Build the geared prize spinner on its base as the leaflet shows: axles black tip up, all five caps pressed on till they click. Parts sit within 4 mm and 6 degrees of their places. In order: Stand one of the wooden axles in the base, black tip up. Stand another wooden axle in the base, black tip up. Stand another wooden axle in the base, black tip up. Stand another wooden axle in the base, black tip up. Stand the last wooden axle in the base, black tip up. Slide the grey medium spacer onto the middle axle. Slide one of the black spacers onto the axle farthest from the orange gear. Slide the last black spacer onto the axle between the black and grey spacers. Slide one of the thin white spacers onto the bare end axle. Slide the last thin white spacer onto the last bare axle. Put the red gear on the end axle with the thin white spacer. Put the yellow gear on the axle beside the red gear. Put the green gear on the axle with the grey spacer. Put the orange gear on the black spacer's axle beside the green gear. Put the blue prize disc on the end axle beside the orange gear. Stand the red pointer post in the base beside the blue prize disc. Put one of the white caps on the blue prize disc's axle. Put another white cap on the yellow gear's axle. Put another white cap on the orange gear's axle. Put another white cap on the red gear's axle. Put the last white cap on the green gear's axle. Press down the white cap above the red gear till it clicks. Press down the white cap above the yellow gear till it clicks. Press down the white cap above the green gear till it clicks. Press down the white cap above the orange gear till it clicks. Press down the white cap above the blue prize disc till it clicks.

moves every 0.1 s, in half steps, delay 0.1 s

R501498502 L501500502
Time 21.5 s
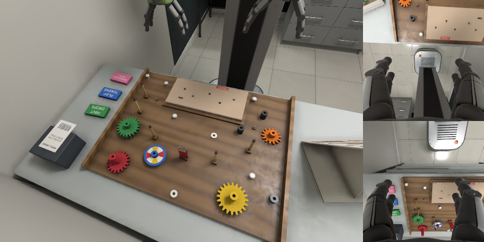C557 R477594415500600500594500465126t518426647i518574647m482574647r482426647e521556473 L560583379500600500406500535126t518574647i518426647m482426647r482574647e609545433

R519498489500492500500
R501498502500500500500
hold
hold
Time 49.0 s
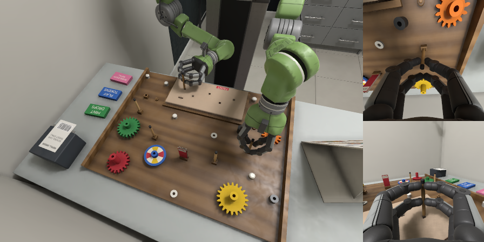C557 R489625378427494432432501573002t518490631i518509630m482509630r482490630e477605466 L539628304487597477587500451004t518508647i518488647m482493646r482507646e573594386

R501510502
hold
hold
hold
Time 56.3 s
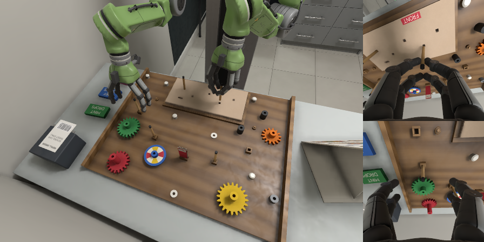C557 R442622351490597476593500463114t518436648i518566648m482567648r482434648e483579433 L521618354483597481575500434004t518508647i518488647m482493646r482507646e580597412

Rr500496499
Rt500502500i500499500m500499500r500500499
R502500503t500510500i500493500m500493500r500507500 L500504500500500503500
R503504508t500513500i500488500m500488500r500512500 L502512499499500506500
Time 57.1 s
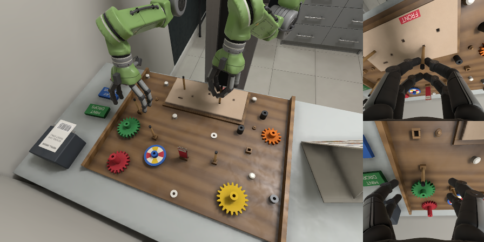C557 R443626352490597476593500463100t518442647i518558647m482559647r482443647e483580434 L521621354480596481575502434004t518508647i518488647m482493646r482507646e581599413

R501508502t500505500i500488500m500489500r500512500 L501510502
Rt500507500i500489500m500489500r500512500
Rt500508500i500489500m500489500r500512500
Rt500509500i500488500m500489500r500512500
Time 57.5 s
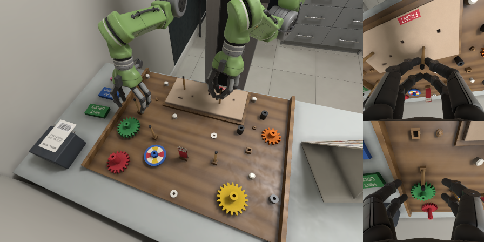C557 R443627352490597476593500463080t518449647i518544647m482546647r482457647e484581435 L521623354481596481575502434004t518508647i518488647m482493646r482507646e581600413

Rt500509500i500488500m500489500r500512500
Rt500509500i500488500m500488500r500512500
Rt500509500i500488500m500488500r500512500
Rt500511500i500487500m500487500r500512500
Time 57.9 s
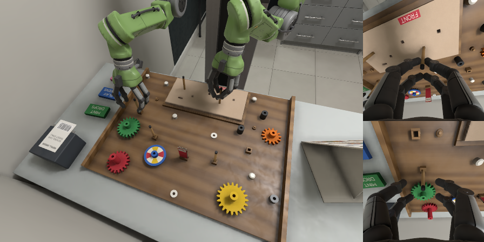C557 R443627352490597476593500463055t518460647i518531647m482533647r482471647e484581435 L521623354481596481575502434004t518508647i518488647m482493646r482507646e581600413

Rt500505500i500494500m500494500r500505500 L501502502
Rt500505500i500494500m500494500r500505500 L501512502
Rt500505500i500494500m500494500r500505500 L501520502
Rt500505500m500494500r500505500 L503514500
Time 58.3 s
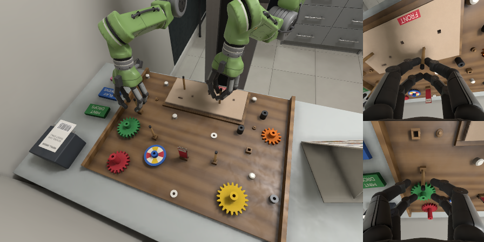C557 R443627352490597476593500463037t518468647i518521647m482523647r482480647e484581435 L521625354481596481575502434004t518508647i518488647m482493646r482507646e582600413

Rt500505500i500494500m500494500r500505500
Rt500505500i500494500m500494500r500505500
Rt500505500i500494500m500494500r500505500
Rt500505500i500494500m500493500r500505500
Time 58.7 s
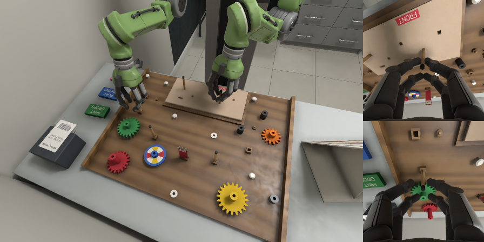C557 R443627352490597476593500463023t518475647i518514647m482516647r482486647e484581435 L521626354480596481575502434004t518508647i518488647m482493646r482507646e582601414

Rt500505500i500494500m500493500r500505500
Rt500505500i500494500m500493500r500505500
Rt500505500i500494500m500493500r500506500
Rt500505500m500495499r500505500
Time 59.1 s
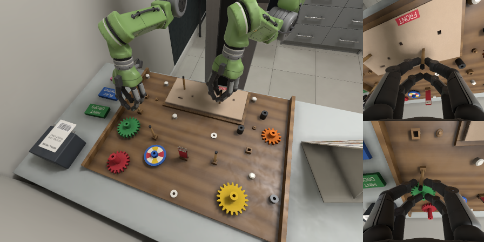C557 R443627352490597476593500463010t518481647i518507647m482508647r482491647e484581435 L521626354481596481575502434004t518508647i518488647m482493646r482507646e582601414

Rt500506500i500498499
Rt500503500
Rt500503499i500493497m500493497r500506497
Ri500492497
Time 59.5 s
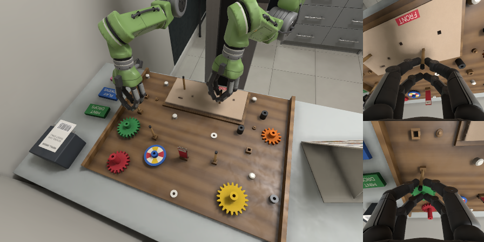C557 R443627352490597476593500463005t518485647i518506647m482507648r482493648e484581435 L521626354481596481575502434004t518508647i518488647m482493646r482507646e582601414

Rt500503498i500491497m500492497r500507497
Ri500493498
hold
hold
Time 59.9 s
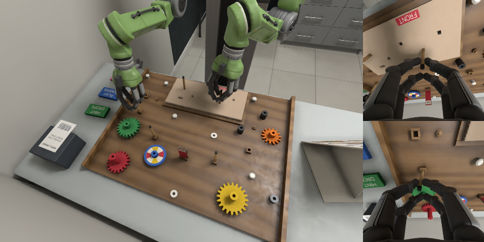C557 R443627352490597476593500463004t518484647i518504647m482506647r482494647e484581435 L521626354480596481575502434004t518508647i518488647m482493646r482507646e582601414

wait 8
L501500502
hold
hold
R500476503 L501500502i500506498
R501452502 Lt500498499i500503499m500501500r500499500
R510430503500498500500e497480492 L501500502t500501500i500499500m500499500r500501500e500498500
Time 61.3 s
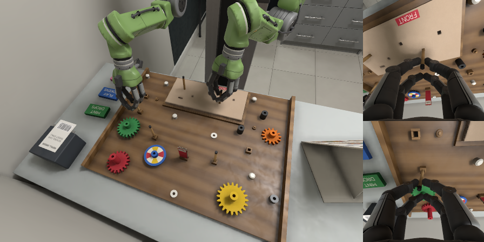C557 R443626352490597476593500463004t518484647i518504648m482506647r482494647e484580434 L521626354481596481575502434004t518508647i518488647m482493646r482507646e582601414

R528424507500496500500e501488494 L501496502e501490502
R564434515500492500500e515506506 L501474502t500502500i500498500m500498500r500502500e498484497
R600456522500488500500e528516524 L503446500t500502500i500498500m500497500r500503500e488478487
R623486530502482499500 L501412492t500504500i500496500m500496500r500504500
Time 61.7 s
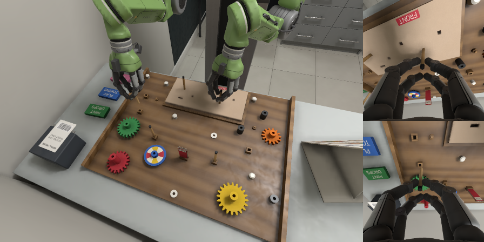C557 R448612353491596475594500466004t518484647i518504648m482506647r482494647e485578435 L521624354481596481575502434008t518510648i518486648m482492646r482508646e582599414

R630504530500480497500 L495394476498502501500t500507499i500495499m500493500r500507500
R631520531500478497500 L487410440i500498499
R629526531502478499500 L480442404497502502500
R615530526502482499500 L476484378496502501500t500501500i500501500m500498501r500502501
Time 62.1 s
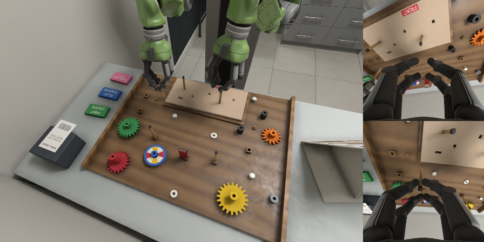C557 R474611359494596474598501478004t518484647i518504648m482506647r482494647e492581445 L520606348480596480574502433018t518516647i518482647m482486646r482514646e575590406

R601528521500488497500 L473516368494504502500
R575524516500492497500 L474538366492504503500
R551518514 L475548371
R527510509 L478550384494502505500
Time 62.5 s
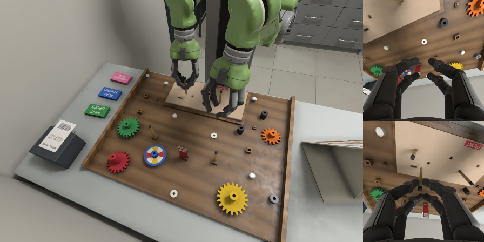C557 R494617363496596474599501488004t518484647i518504648m482506647r482494647e493583452 L515607322479595479573501431018t518517647i518483647m482484647r482516647e566588389

L480544400494502505500
L486536425
L491524452
L495514476
